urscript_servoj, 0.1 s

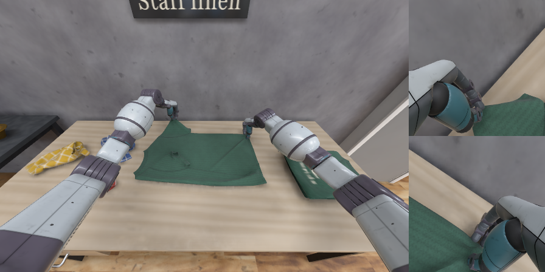R joints 70 38 -48 78 37 -60 31, 888 -289 821, 1 0 -100, 100 0 1, 24, tips 21 36 153, 30 80 155, 6 80 155. L joints 76 21 -30 60 43 -63 -8, 979 214 897, 5 -2 -100, -93 37 -6, 0, tips 22 -56 150, 31 -68 153, 6 -66 153. Torso joints 483. Base. Head 0 43. Camera 195 1 1452, 73 0 -68, 0 -100 0
servoj([1.2131, 0.6588, -0.8442, 1.3604, 0.6472, -1.0502, 0.5470]) # right
rq_move(203) # right
set_thumb([0.021, 0.036, 0.153]) # right
set_index([0.030, 0.080, 0.155]) # right
set_middle([0.006, 0.080, 0.155]) # right
servoj([1.3188, 0.3628, -0.5308, 1.0515, 0.7418, -1.1031, -0.1435]) # left
rq_move(255) # left
set_thumb([0.022, -0.056, 0.150]) # left
set_index([0.031, -0.068, 0.153]) # left
set_middle([0.006, -0.066, 0.153]) # left
set_torso([0.483])
set_base([0.000, 0.000, 0.0000])
set_head([0.0004, 0.7505])

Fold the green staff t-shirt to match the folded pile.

servoj([1.2107, 0.6568, -0.8452, 1.3555, 0.6442, -1.0434, 0.5462]) # right
set_thumb([0.021, 0.036, 0.154]) # right
set_index([0.030, 0.081, 0.154]) # right
servoj([1.3215, 0.3610, -0.5313, 1.0471, 0.7416, -1.1023, -0.1449]) # left
set_thumb([0.024, -0.067, 0.145]) # left
set_index([0.030, -0.057, 0.149]) # left
set_middle([0.006, -0.063, 0.151]) # left
set_base([0.000, 0.000, 0.0001])
set_head([0.0004, 0.7492])
